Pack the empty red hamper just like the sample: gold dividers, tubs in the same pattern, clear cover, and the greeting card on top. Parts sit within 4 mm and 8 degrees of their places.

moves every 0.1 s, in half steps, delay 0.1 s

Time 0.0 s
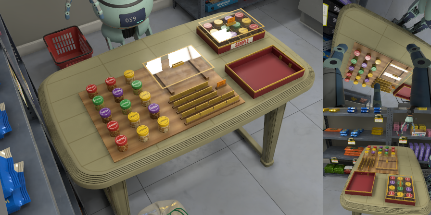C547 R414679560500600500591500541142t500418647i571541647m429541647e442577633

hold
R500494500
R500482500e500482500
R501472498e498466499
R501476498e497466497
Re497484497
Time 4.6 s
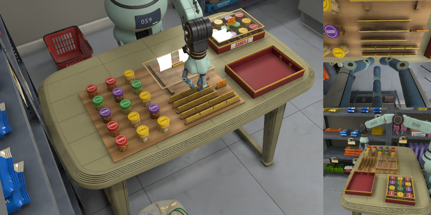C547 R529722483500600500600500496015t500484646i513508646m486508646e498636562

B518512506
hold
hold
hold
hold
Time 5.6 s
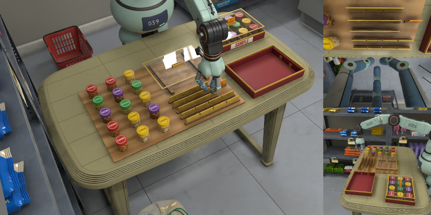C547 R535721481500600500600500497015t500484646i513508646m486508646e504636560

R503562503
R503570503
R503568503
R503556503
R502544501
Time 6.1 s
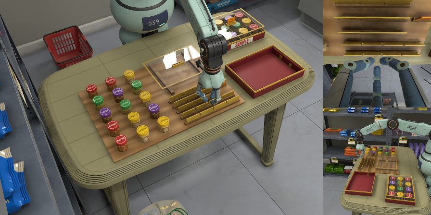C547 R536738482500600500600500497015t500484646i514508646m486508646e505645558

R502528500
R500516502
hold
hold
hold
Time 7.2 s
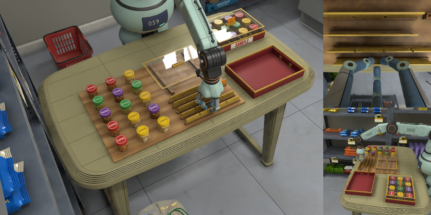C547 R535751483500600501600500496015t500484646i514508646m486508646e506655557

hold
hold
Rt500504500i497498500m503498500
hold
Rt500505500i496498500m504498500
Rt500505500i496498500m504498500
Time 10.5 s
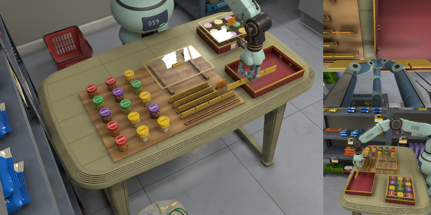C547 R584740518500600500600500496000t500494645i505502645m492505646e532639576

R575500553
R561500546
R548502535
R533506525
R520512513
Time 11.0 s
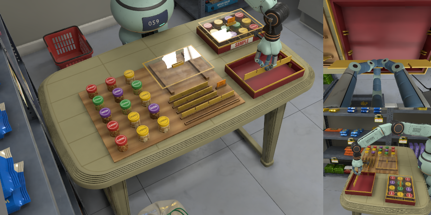C547 R601740531500600500600500496000t500494645i505502645m492505646e540645583

R510508506
hold
hold
R500500500
hold
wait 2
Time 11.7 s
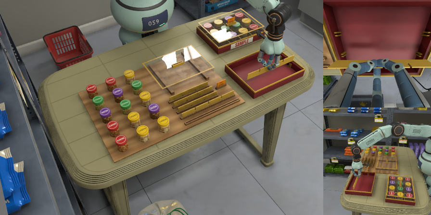C547 R603741532500600500600500496000t500494645i505502645m492505646e540646583

R498502500
R497506503500500498500
R497510505499500496500
R497510505499500496500
R499508502
R500510500
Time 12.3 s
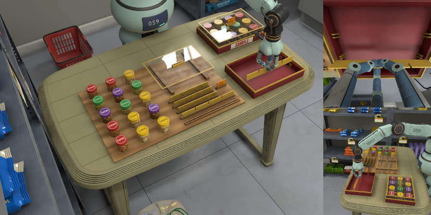C547 R603744533502600500600498496000t500494645i505502645m492505646e540644583

R500512500
R500510500
R500510500
R500512500
R500512500
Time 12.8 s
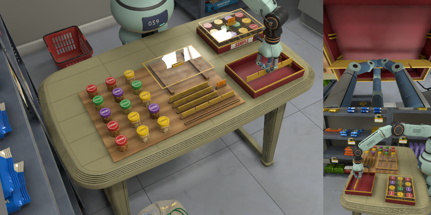C547 R603746533502600500600498496000t500494645i505502645m492505646e540646583

R500512500
R500512500
R500510500
R500510500
R500512500
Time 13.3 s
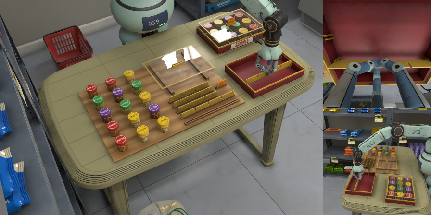C547 R603750533502600500600498496000t500494645i505502645m492505646e541649582

R500512500
R500512500
R500512500
R500508500
hold
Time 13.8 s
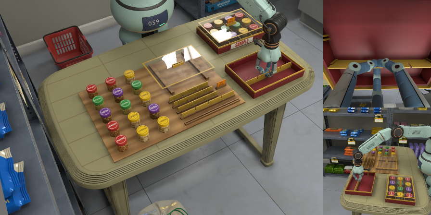C547 R603752533502600500600498496000t500494645i505502645m492505646e541651582

hold
R500500500t500528479
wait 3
Rt500526480i468482467m534480467
Rt500515490i479488482m524487482
Rt500498498i498500496m505497496
Rt500489502i509507502m495503501
Rt500490502i509507502m494504501
Rt500491503i509507503m494504502
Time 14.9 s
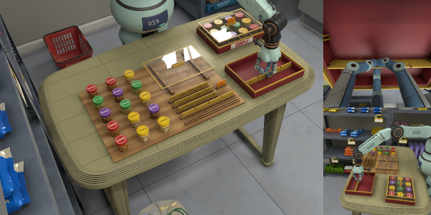C547 R603752533502600500600498496003t500490644i507503644m490505646e541651582

R500494500t500497501m497502501
R500476500i501501500
R488460495t500501500m501500500
R464458480t500502500i499499500
R441466463i499499500
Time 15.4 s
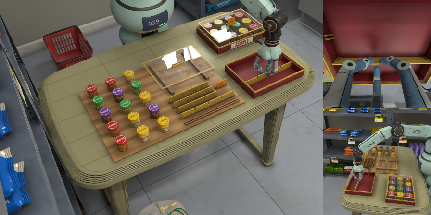C547 R601746532502600499600498496018t500483647i515509647m486508647e538643582

R424484453
R417496449
R415500450500500502500
R412500448
R414498448500500502500
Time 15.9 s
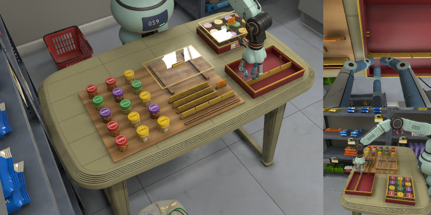C547 R579743519502600500600498496016t500484647i514508647m486508647e527635574

R412500446
R415500450
R415500450500500502500
R412500448
R414500448
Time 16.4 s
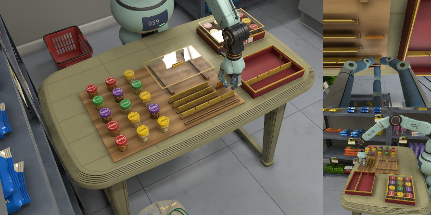C547 R555743505501600500600499496016t500484647i514508647m486508647e515633566

R422500452499500502500
R429500456
R441500463
R453500471
R464500478
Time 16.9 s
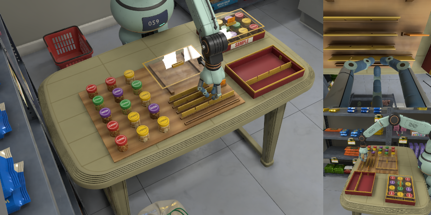C547 R537743494500600500600500496016t500484647i514508647m486508647e507635561

R478500487
R491500496
hold
R500500500
hold
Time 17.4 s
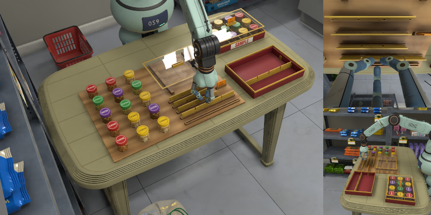C547 R531743490500600500600500496016t500484647i514508647m486508647e504635560

hold
R500518500
R500536498
R500540498
R500532500
R500518500
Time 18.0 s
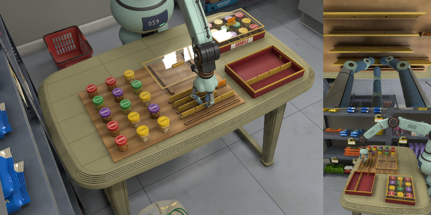C547 R531751490500600500600500496016t500484647i514508647m486508647e504641558

hold
hold
Rt500506500i495497500m505497500
hold
Rt500506500i495497500m505497500
Rt500506499i495497499m505497499
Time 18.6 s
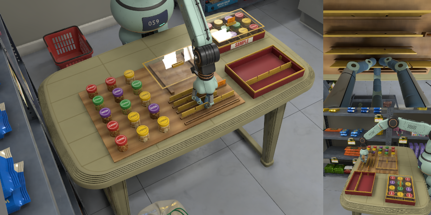C547 R531751490500600500600500496007t500489647i510506647m490506647e505642558

Rt500501499i495497499m501499499
Ri495497499
Rt500502499i498499499m504497498
Rt500515493i485492490m519489488
Rt500526484i472484475m532482474
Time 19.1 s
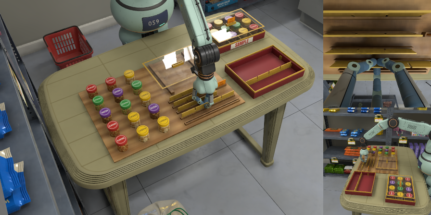C547 R531751490500600500600500496001t500492646i507503646m491505647e505641558

Rt500532476i464480462m539478461
Rt500530477i465480464
Rt500529478
Ri466481465
Rt500529477m537478462
hold
R500496500
R500478500
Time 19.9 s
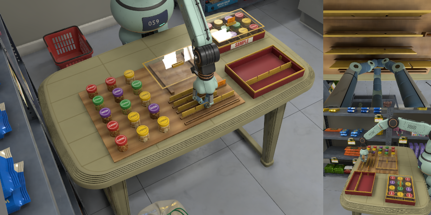C547 R531751490500600500600500496000t500495645i505503645m492505646e504641558

R505456505
R524444521
R545446540
R564468556
R573490566m537477463
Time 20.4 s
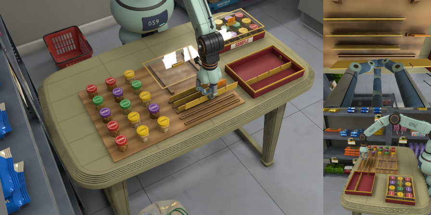C547 R538739496500600499600500496000t500495645i505503645m492505646e509629564

R578500571
R580500570
R580500572
R578498571
R578500569
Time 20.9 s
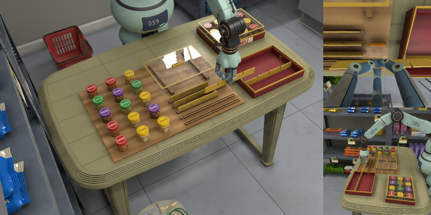C547 R558739514500600499600500496000t500495645i505503645m492505646e518625572

R580502570
R580500570
R578500569
R576500569
R567500561
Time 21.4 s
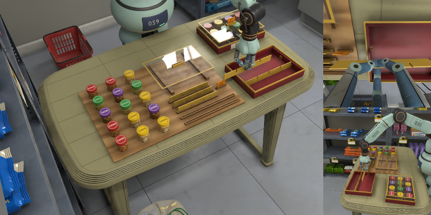C547 R582739535500600499600500496000t500495645i505503645m492505646e532624583

R559500553
R548504541
R529512526
R514518513
R505514505
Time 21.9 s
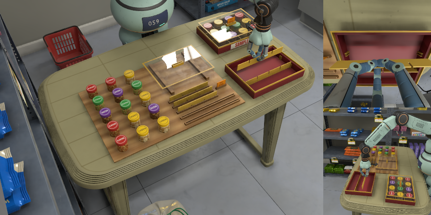C547 R594740546500600500600500496000t500495645i505503645m492505646e537627588

hold
R500500500
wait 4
R498502500
R496506501499502496500
R496508499497502495500
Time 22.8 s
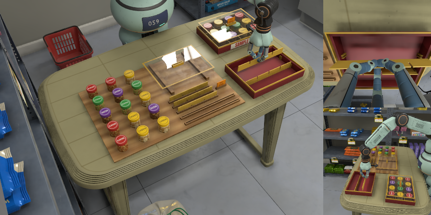C547 R595742547500600500600500496000t500495645i505503645m492505646e538628588

R498508499497502497500
R500506500
R500508500
R500510500
R500512500
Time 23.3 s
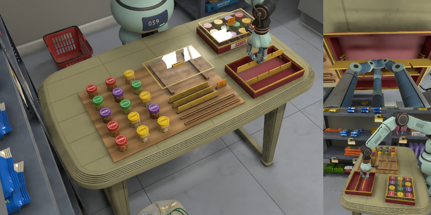C547 R594745547503600498600497495000t500495645i505503645m492505646e538628588

R500510500
R500512502
R500512500
R500512500
R500510500
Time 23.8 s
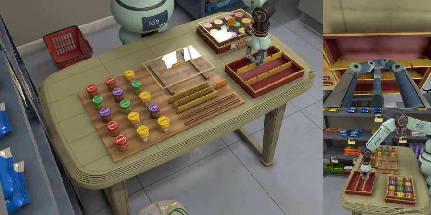C547 R594748547503600498600497495000t500495645i505503645m492505646e538630587

R500510500
R500512500
R500512500
R500510500
R500512500
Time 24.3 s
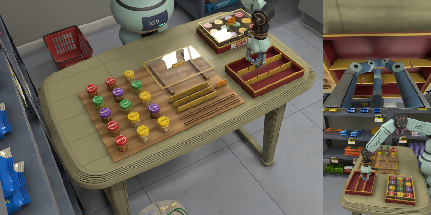C547 R594751547503600498600497495000t500495645i505503645m492505646e539632587

R500512500
hold
hold
R500500500
hold
hold
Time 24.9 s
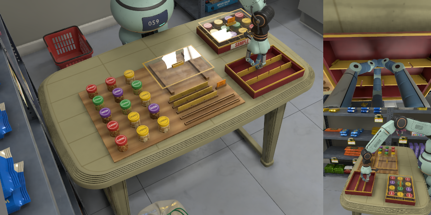C547 R594752547503600498600497495000t500495645i505503645m492505646e539633587

hold
Rt500520487i475486480m527484479
Rt500505497i493496496m507496496
Rt500498500i502501500m499501500
Rt500496500i504503500m497501500
Rt500493500i506504500m495503500
Rt500492500i506504500m495502499
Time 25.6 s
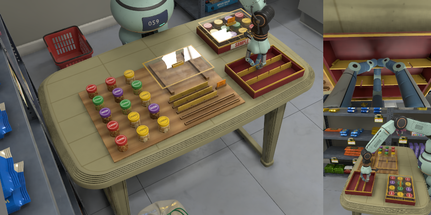C547 R595752547503600498600497495003t500492646i508504646m490507647e539633587

Rt500493501i505503501
Rm499500500
R500494500t500499501
R500476500
R493460496
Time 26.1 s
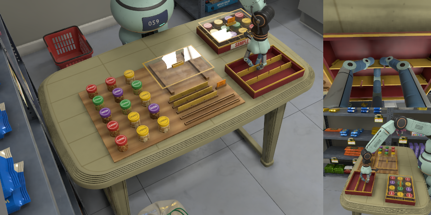C547 R594751547503600498600497495017t500484647i514508646m486508647e539631587

R470454479
R444460459
R426478447
R416494439502500501500
R414500439
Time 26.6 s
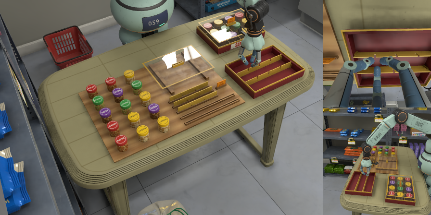C547 R581742538503600498600497495016t500484647i514508646m486508647e529623582

R414500439500498502500
R416500437
R414500437500500502500
R414500439
R416500439500500502500
